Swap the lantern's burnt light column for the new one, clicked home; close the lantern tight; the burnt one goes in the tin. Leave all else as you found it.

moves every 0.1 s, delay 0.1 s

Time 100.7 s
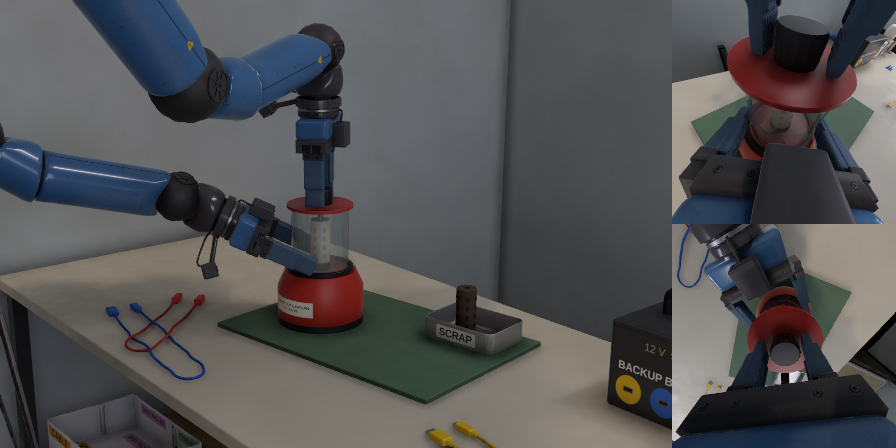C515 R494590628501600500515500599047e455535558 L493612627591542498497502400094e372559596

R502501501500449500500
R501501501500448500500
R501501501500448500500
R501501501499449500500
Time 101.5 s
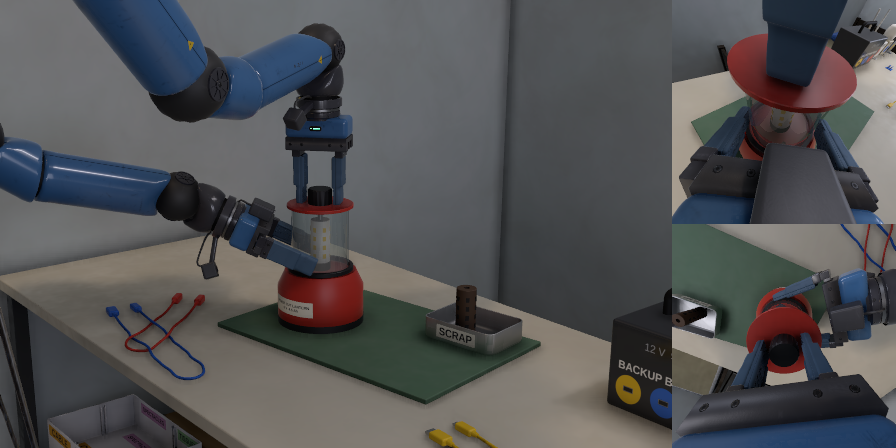C515 R494590628500600500401500513047e455535559 L493612627591542498497502400094e372559596

R501501501500452500500
R501501501499471500500
R501501501499490500500
hold
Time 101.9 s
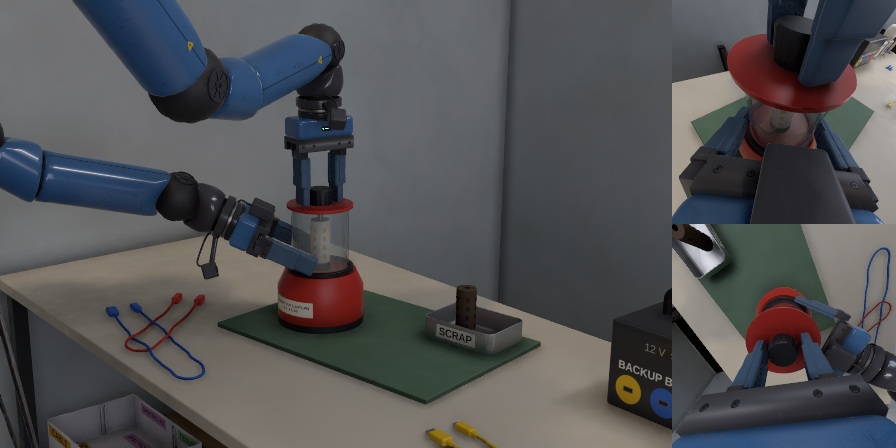C515 R494590628500600500413500450047e455535559 L493612627591542498497502400094e372559596

R501501501500500500460
R501501501500501500460
R502501501500501501460
R501501501500500501461
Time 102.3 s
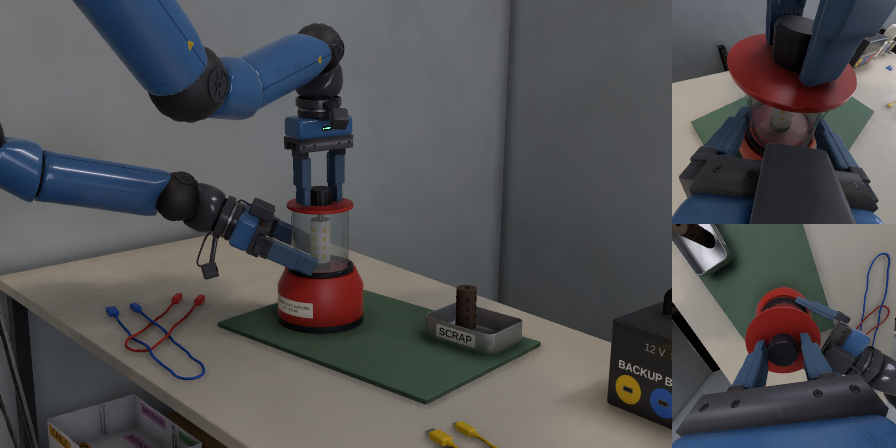C515 R494590628500600500414500449046e455535559 L493612627591542498497502400094e372559596

hold
hold
R500501500500504500500
R500501500500522500500
R500501500500541500500
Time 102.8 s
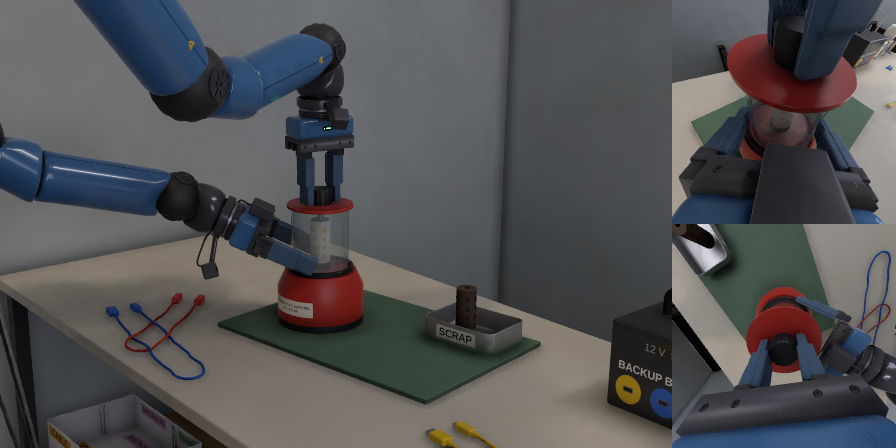C515 R494590628500600500414500450036e455535559 L493612627591542498497502400094e372559596

R501501500500550500500
R501501500500552500500
R501501500500552500500
R501501500500552500500
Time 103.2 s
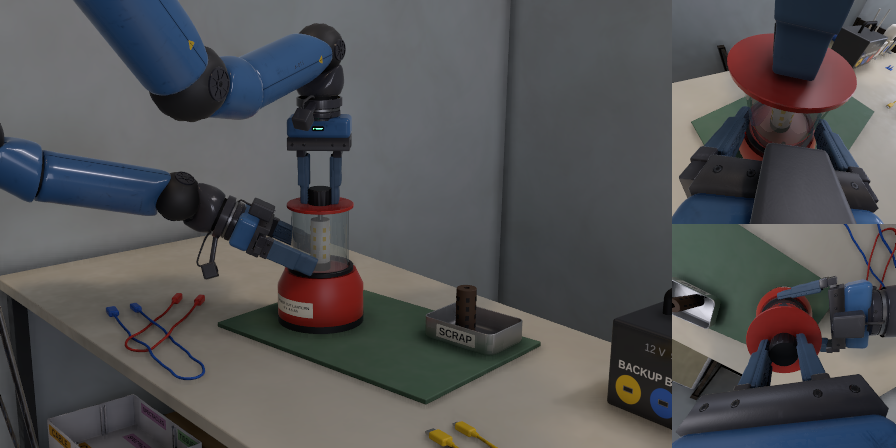C515 R494590628500600500400500509036e455535559 L493612627591542498497502400094e372559596

R501501500500553500500
R501501500500552500500
R501501500500552500500
R501501500500552500500
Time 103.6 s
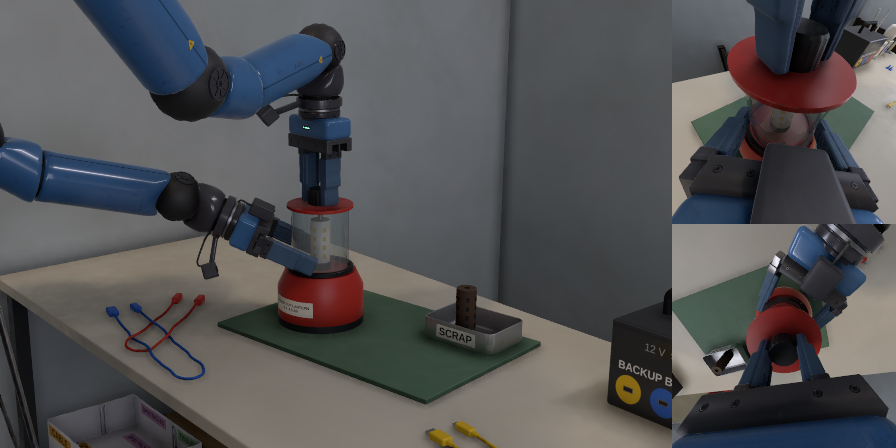C515 R494590628500600500444500583036e455535559 L493612627591542498497502400094e372559596

R501501500500552500500
R501501500500552500500
R501501500500552500500
R501501500500552500500
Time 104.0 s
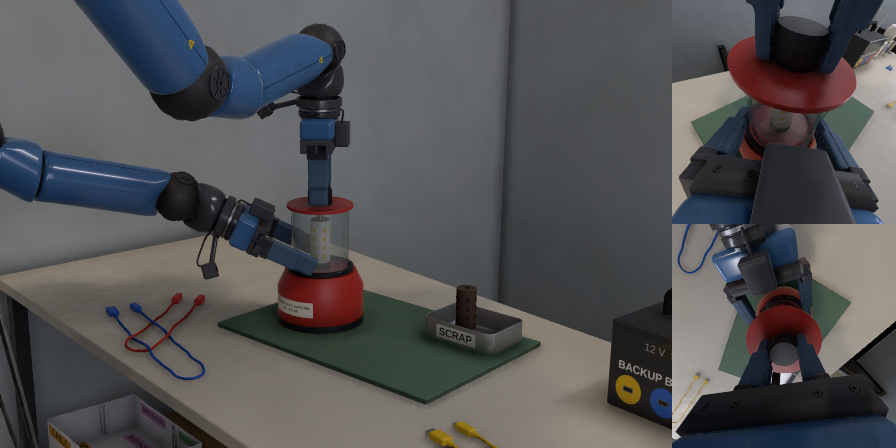C515 R494590628500600500521500598036e455535559 L493612627591542498497502400094e372559596

R501501500500552500500
R501501500500548500500
R501501500500530500500
R501501500500513500500
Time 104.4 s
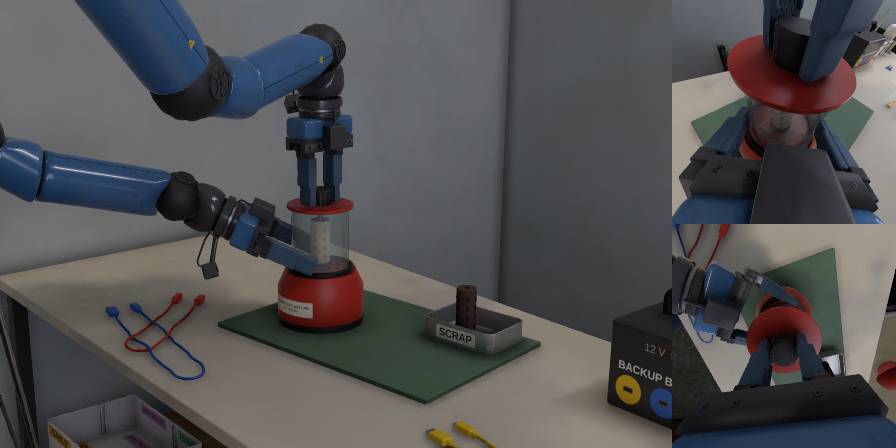C515 R494590628500600500577500564036e455535559 L493612627591542498497502400094e373559596

R500501500
hold
R500501500500503500513
hold
hold
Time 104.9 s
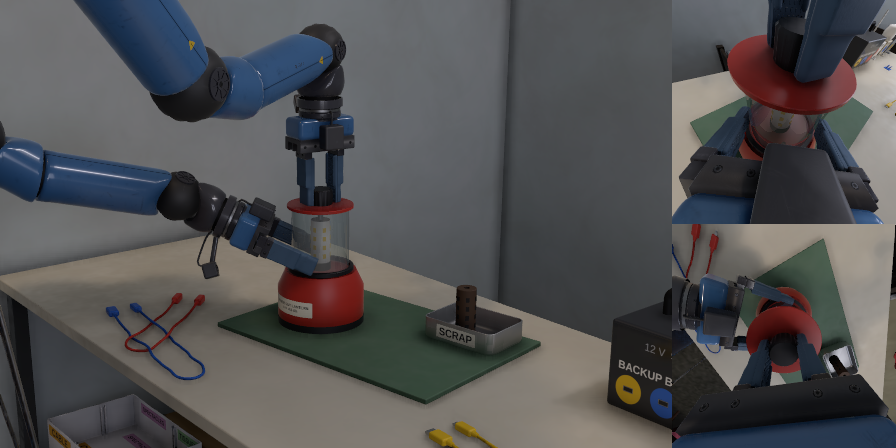C515 R494590628500600500587500550037e455535559 L493612627591542497496501400094e373559596

hold
R501498501500501500510 L499506501
R501489501 L499503501
R502478501500500500512 L498498501
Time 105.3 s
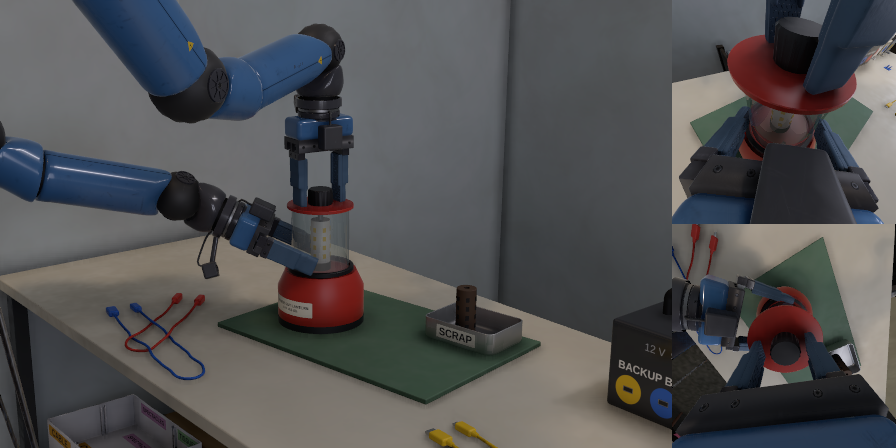C515 R494590628500600500588500548060e455535558 L493612627591542497496501400094e373559596

R504471497504500498500 L494495501
R506471493508500496504 L489492501
R507479488511500494500 L484492500
R510488485513500492504 L480494499
